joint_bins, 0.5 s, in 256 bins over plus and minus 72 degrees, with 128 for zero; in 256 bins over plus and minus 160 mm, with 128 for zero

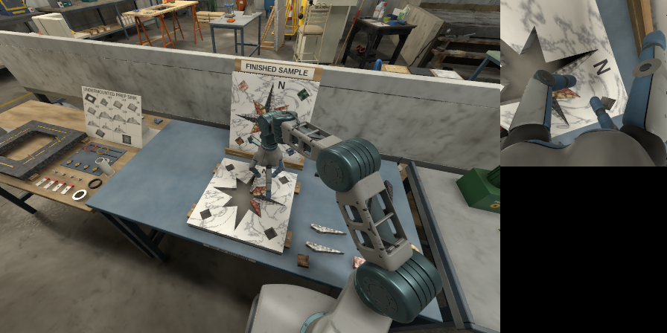R joints 27 -74 45 65 0 70 119, 545 284 73, 0 1 -100, 31 -95 0, 42, tips 0 -31 157, 118 0 143, 0 30 158, -117 0 144. Torso joints 562. Base. Camera 16 188 694, 65 21 -73, 30 -95 0

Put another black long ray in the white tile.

150 131 127 129 117 125 66 68 128 128 128 129 128 127 128 128 128 126 128 126 127 128 128 128
